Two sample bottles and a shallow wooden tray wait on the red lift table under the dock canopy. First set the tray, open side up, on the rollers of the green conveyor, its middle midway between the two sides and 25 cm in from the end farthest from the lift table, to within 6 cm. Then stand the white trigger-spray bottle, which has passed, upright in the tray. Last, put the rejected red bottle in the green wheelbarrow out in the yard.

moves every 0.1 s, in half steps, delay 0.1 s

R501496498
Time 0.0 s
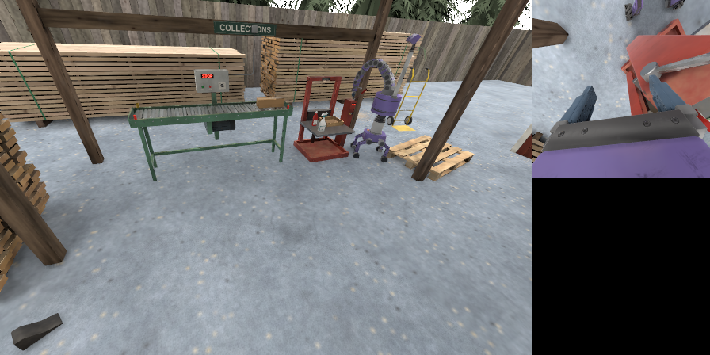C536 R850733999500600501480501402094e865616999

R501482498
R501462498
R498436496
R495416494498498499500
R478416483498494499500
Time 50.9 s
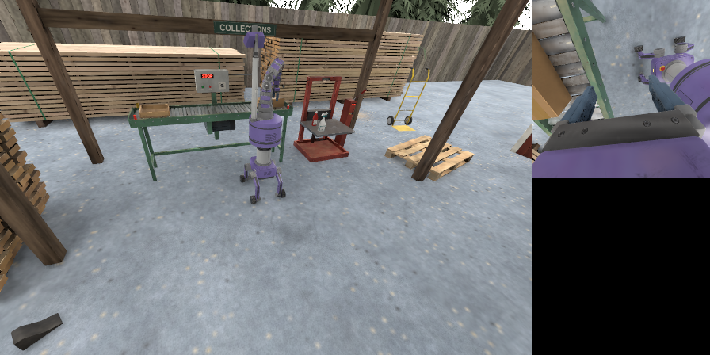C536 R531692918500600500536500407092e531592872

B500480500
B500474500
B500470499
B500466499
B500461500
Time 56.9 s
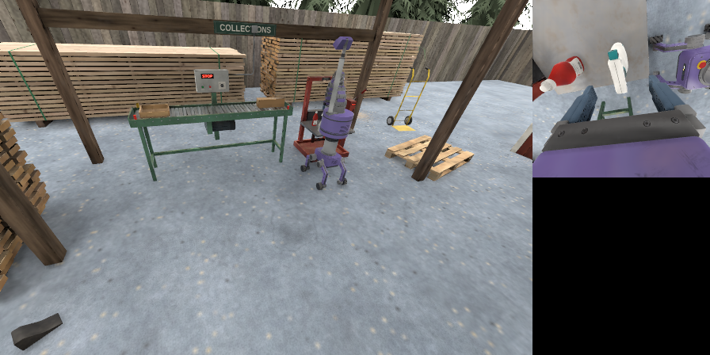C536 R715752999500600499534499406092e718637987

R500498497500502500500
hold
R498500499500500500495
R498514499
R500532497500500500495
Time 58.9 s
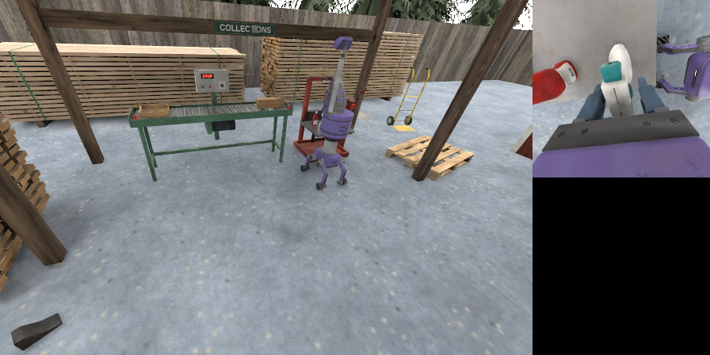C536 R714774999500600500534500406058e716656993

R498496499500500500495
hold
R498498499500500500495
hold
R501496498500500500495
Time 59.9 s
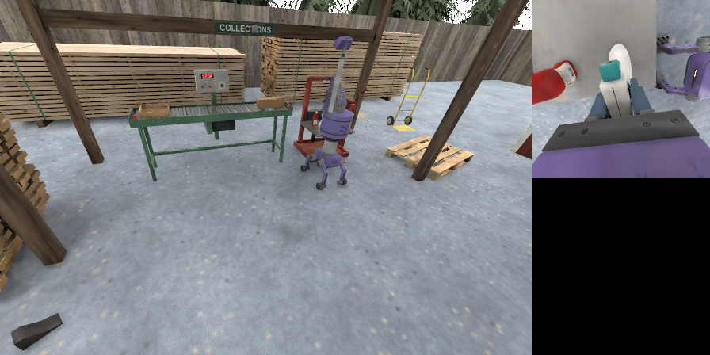C536 R714774999501600500534499406033e716656993

R500496497500500500495
hold
hold
hold
R500472500
R500446500
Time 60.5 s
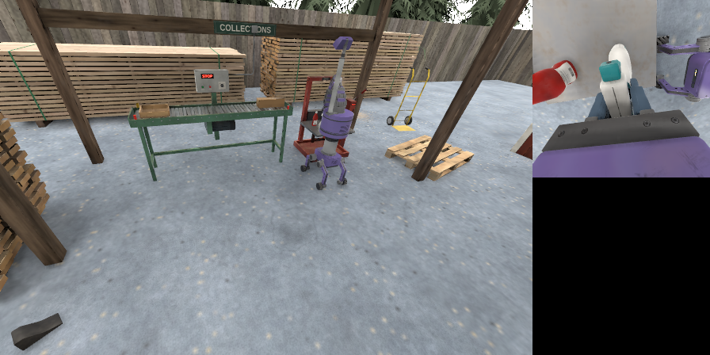C536 R714773999500600500534499406033e716656993

R497416500
R494394498
R489386491
R483388486
R474392482
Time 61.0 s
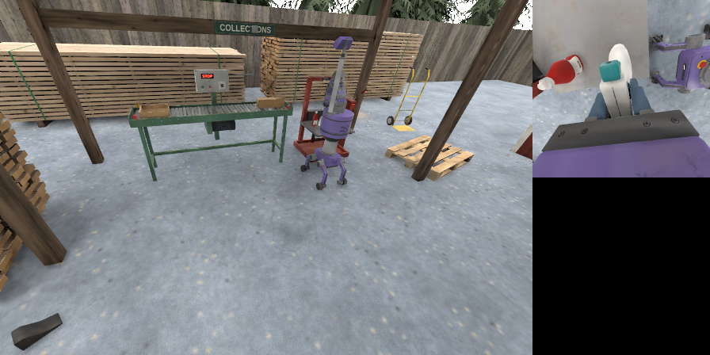C536 R712750999500600499534499406033e717637987

R467394477
R459402468502500501500
R451406462
R443412456
R437420454
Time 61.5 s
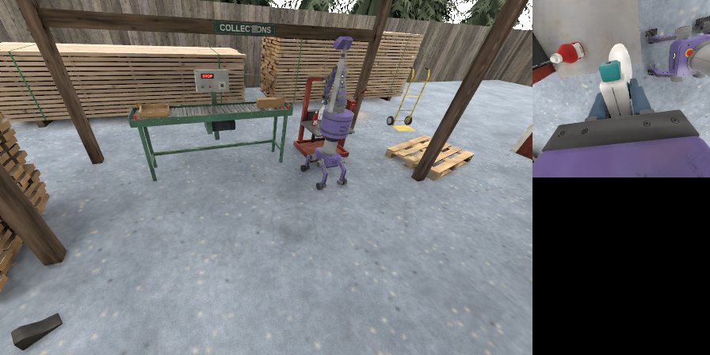C536 R702724999500600500534500406033e712615975

R434424451
R434426448e445444447
R433424450
R431426449
R432424447
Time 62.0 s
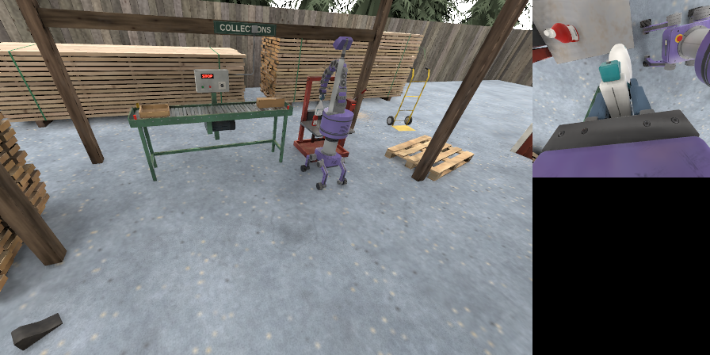C536 R687708995500600499534499406033e699598960

R434426448
R433428450
R434426448
R434426448
R434426448
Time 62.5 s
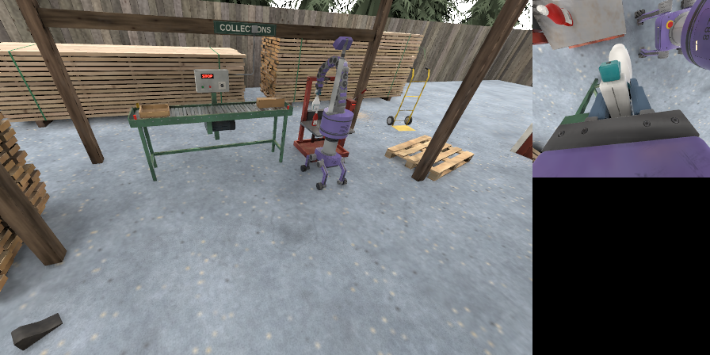C536 R667687979500600499534499406033e689586943

R434426448
R434428451
R434426448
R434426448
R437428451
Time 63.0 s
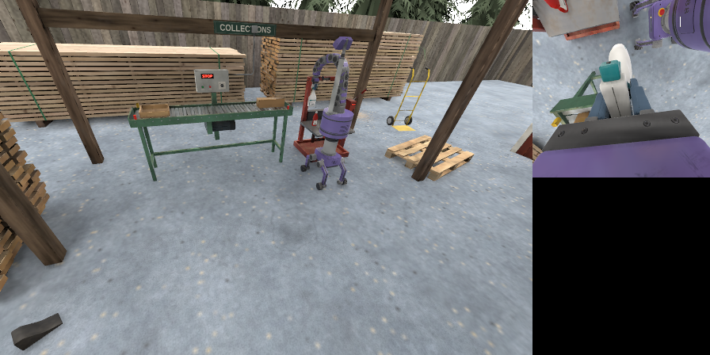C536 R649669965501600499534499406033e680576927

R443434456
R457450464
R471462475
R486476489
R496488495
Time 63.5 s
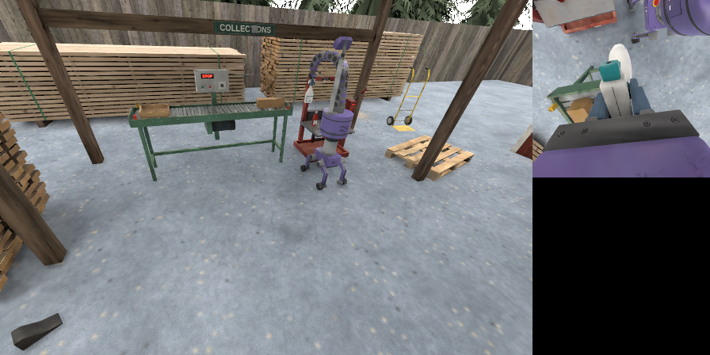C536 R637656956500600500534500406033e674571917

hold
hold
hold
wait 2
R504494501
hold
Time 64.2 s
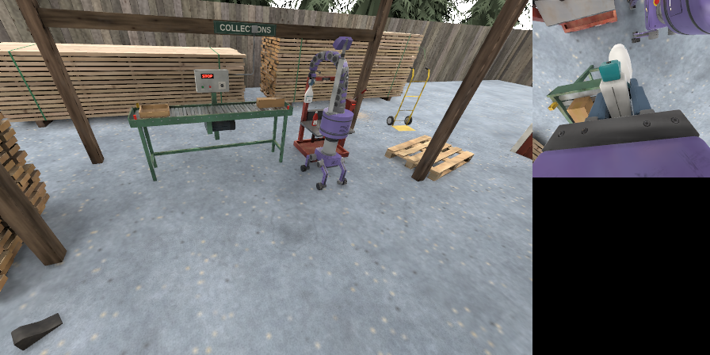C536 R637657956500600500534500406033e674571916

hold
hold
hold
B500503500
B500508500
B501513500
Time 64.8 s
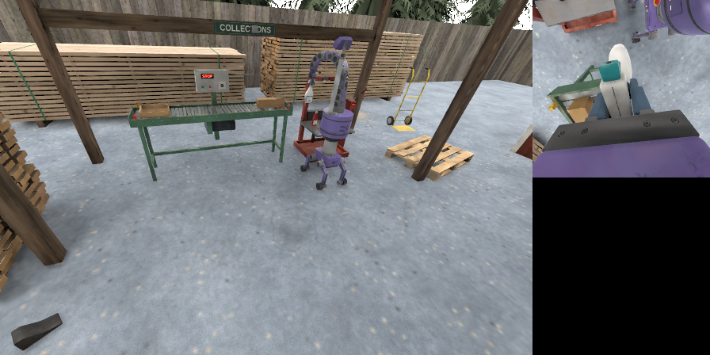C536 R637657956500600500534500406033e673571916

B501519500
B501524500
B502529500
B502533500
B502537500
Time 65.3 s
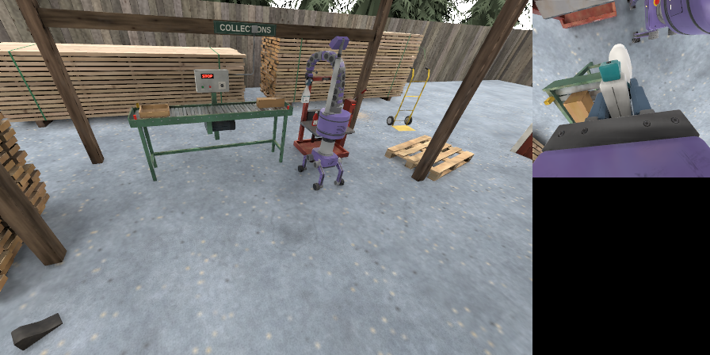C536 R625657952499600500534500406033e662571913

B502542501
B503547501
B503551500
B503555500
B504558500
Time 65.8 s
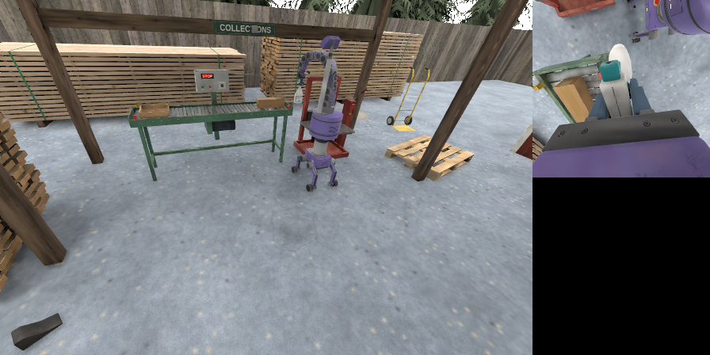C536 R601657945499600500534500406033e639571906

B504561501
B504564501
B504566500
B504568500
B504571500
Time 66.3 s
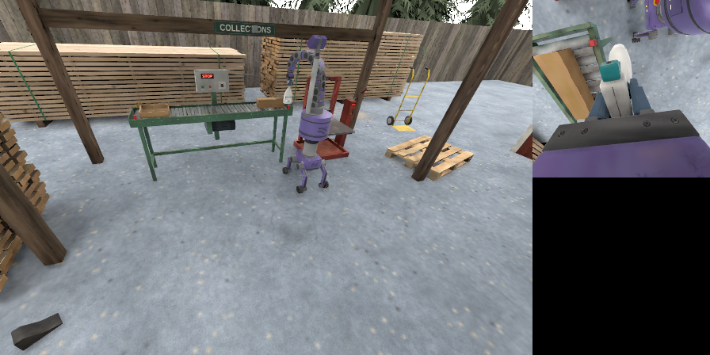C536 R567657934499600500534500406033e607571896

B504571501
B504573501
B504573500
B504574500
B504574501
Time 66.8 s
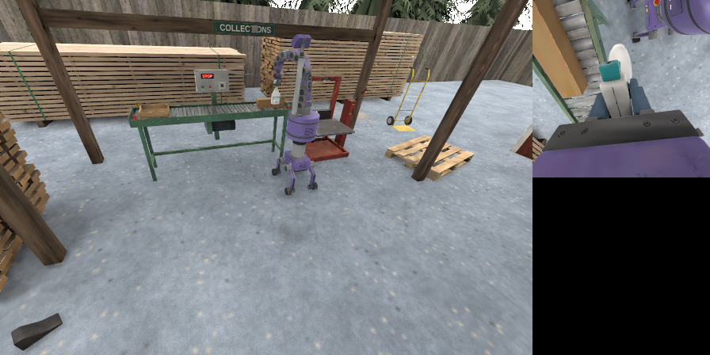C536 R529657922500600500534500406033e569571884

B504573501
B504573500
B504571500
B504568501
B504567501
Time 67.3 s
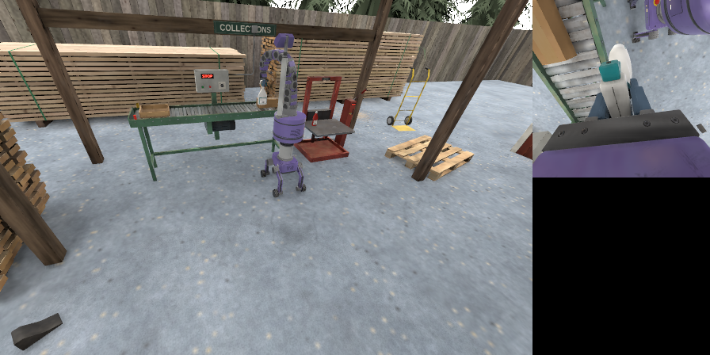C536 R490657910500600500535500406033e531571872

B504565500
B504562500
B503559500
B503555501
B503551501
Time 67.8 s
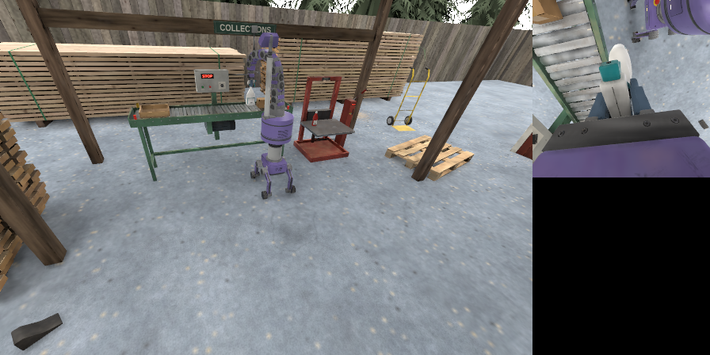C536 R460657900500600500535500406033e498571861

B503547500
B503543500
B502539500
B502534500
B502530500
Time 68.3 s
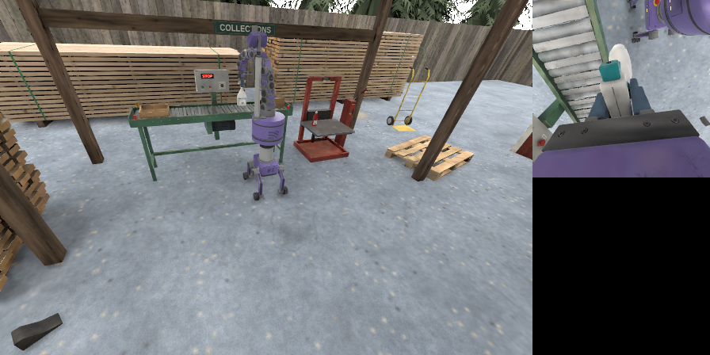C536 R434657892500600500535500406033e474571854

B501525500
B501520500
B501514501
B501509500
hold
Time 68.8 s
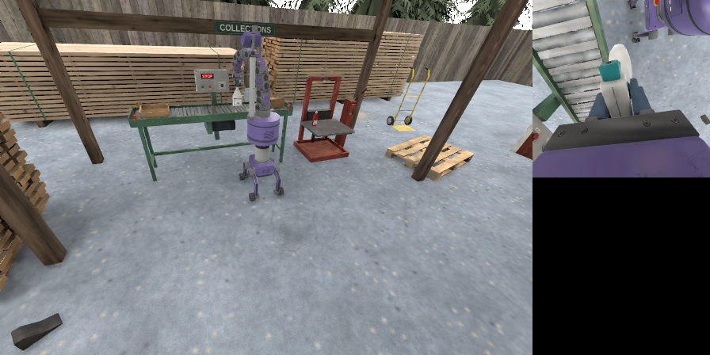C536 R423657889500600500535500406033e462571850

B500503500
B500506501
B500512500
B501518500
B502524500
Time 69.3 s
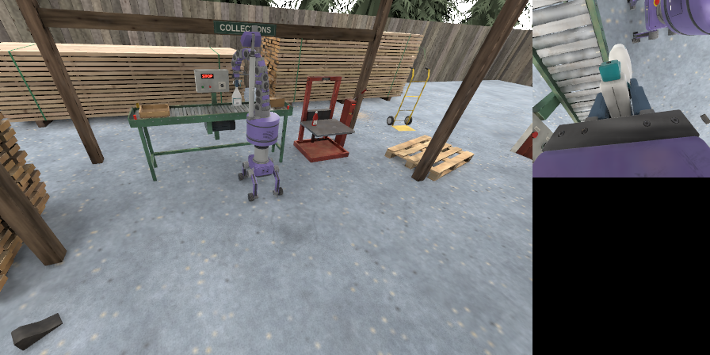C536 R421657888499600500535500406033e458571848

B502529500
B502533500
B502537501
B502541501
B502546500
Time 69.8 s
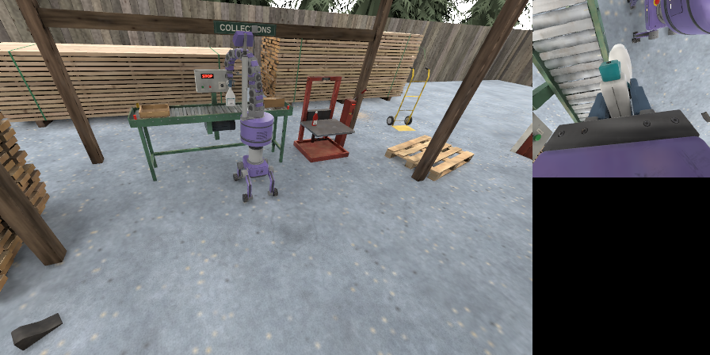C536 R403657882500600500535500406033e441571843

B503550500
B504554500
B504558501
B503561501
B503563501
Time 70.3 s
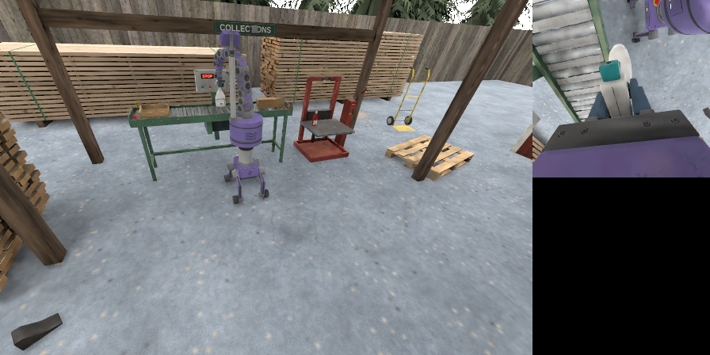C536 R378657874499600500535500406033e414571835

B504566500
B504568500
B504571501
B504571501
B505572501
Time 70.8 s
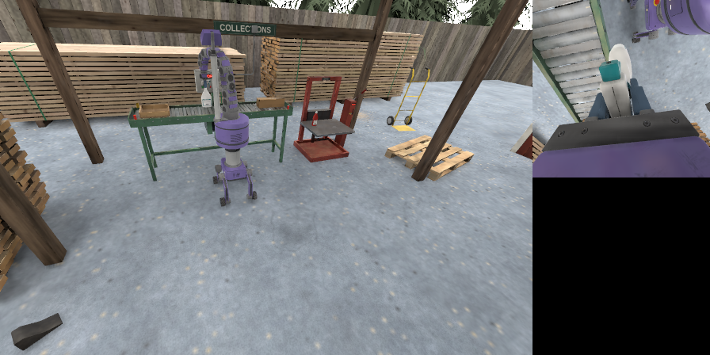C536 R339657861500600500535500406033e380571823

B505573501
B504574500
B504573500
B504573501
B504573501
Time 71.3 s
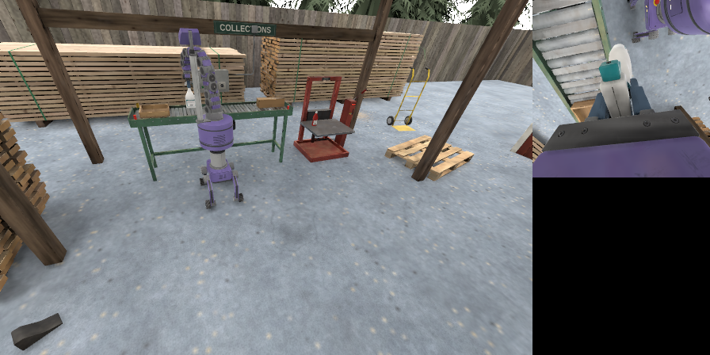C536 R300657849500600500536500407033e341571811

B504571501
B504570501
B504567500
B504565500
B504562501
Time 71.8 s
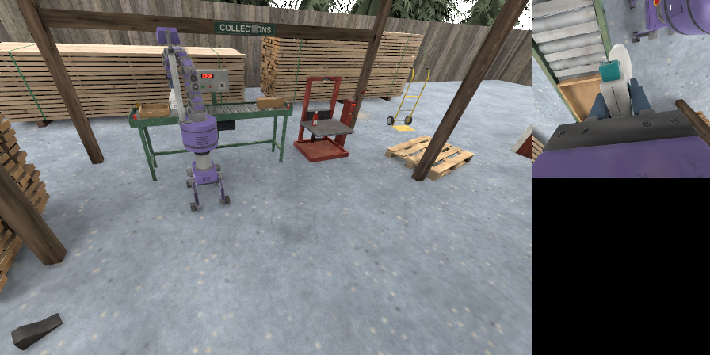C536 R263657836500600500536500407033e304571799

B504560501
B503556500
B503553500
B503549501
B503544501
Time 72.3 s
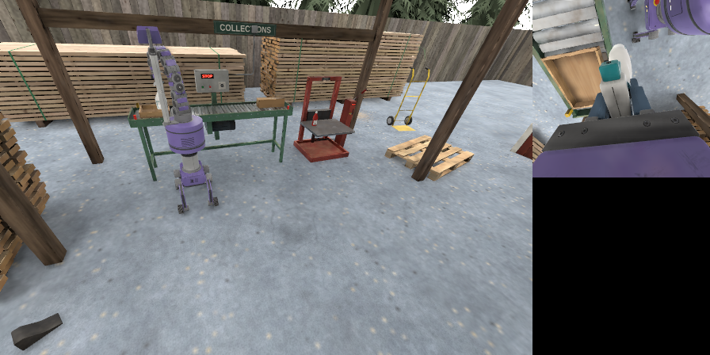C536 R233657826500600500536500407033e274571789

B502540500
B502536500
B502531500
B502526500
B501521500
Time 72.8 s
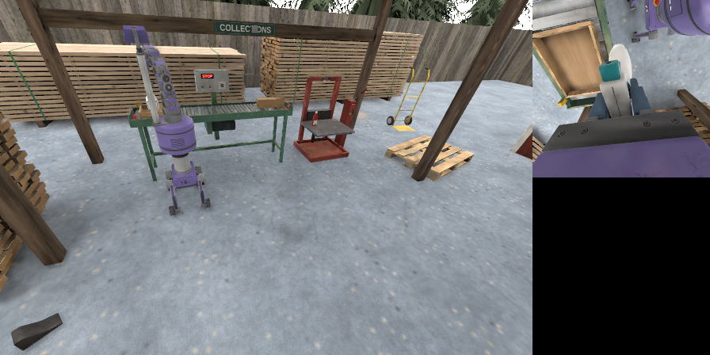C536 R214657820500600500536500407033e254571782

B501516500
B500511500
B500505501
hold
hold
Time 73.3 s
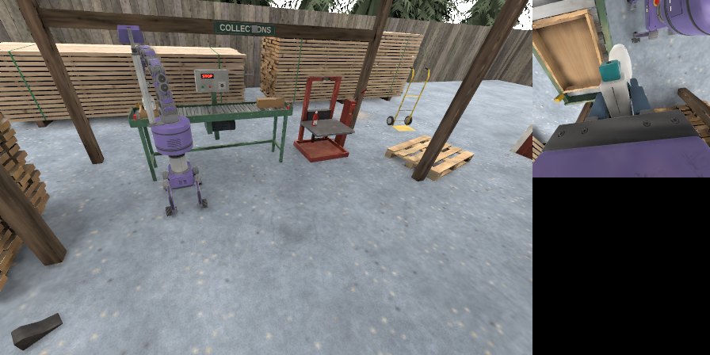C536 R208657818500600500536500407033e247571780

hold
hold
hold
R494496521
R489498547
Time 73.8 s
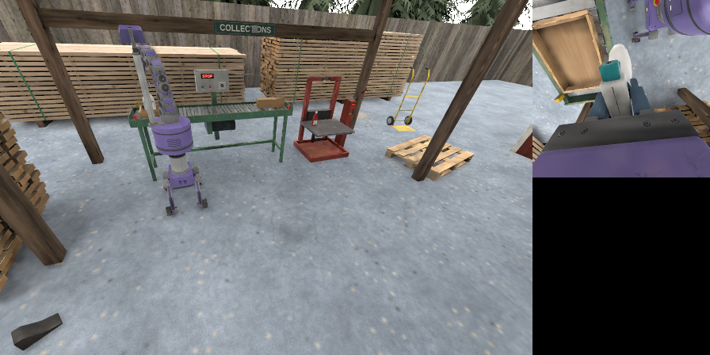C536 R208657818500600500536500407033e246571779

R482504575
R478504590
R477508598
R476508603
R474508602
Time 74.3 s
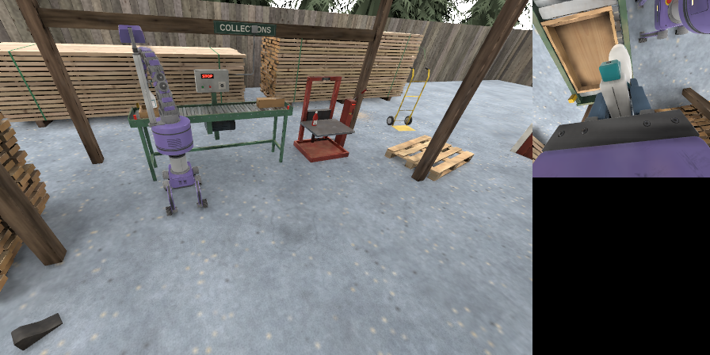C536 R201660841500600499536499407033e238577798

R477512598
R480524584
R484536569
R492544539
R498548519
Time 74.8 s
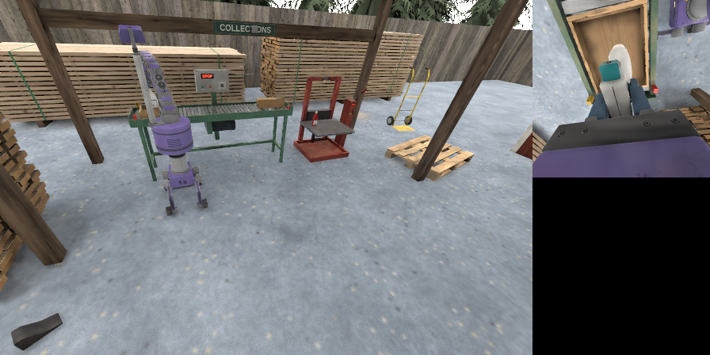C536 R195668865500600500536500407033e230591818

R502546504
R504542498
R502536497
R504530495
R505512496
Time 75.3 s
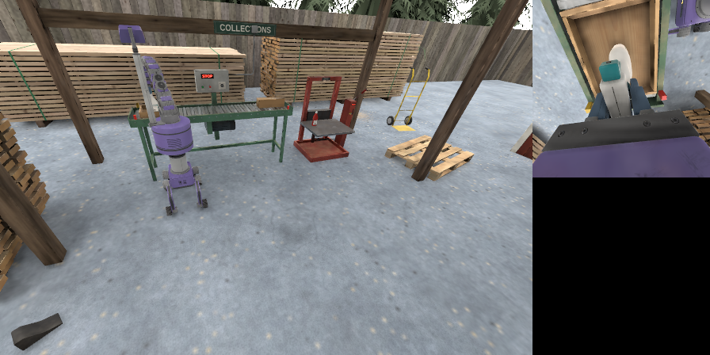C536 R194683867499600500536500407033e228598822

hold
R504502501
hold
R504506498500500500533
hold
